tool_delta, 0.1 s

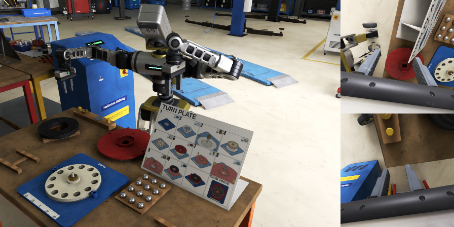R -585 647 1574, 0 100 0, -53 0 -85, 34. L 19 476 1170, 0 100 0, -57 0 -82, 70. Base. Camera 793, 1 45 89, 100 -1 0

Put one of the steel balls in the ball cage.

R500500500500500500500 L500500500500500500500 B502500574
